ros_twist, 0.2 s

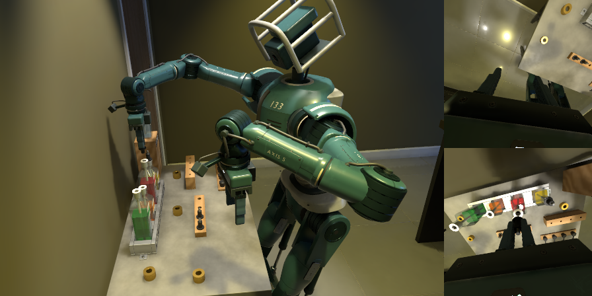R 534 -177 289, 0 0 -100, -17 -99 0, 14. L 337 344 327, 0 0 -100, 0 -100 0, 68. Base. Camera 516 990 821, -21 -87 -45, -97 25 -3

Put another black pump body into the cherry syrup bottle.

right_twist: {linear: {x: -0.002, y: -0.001, z: -0.034}, angular: {x: 0.00, y: 0.00, z: 0.00}}
right_gripper: {position: 0.000}
left_twist: {linear: {x: 0.000, y: 0.000, z: 0.000}, angular: {x: 0.00, y: 0.00, z: 0.00}}
left_gripper: {position: 0.068}
cmd_vel: {linear: {x: 0.000, y: 0.000}, angular: {z: 0.00}}
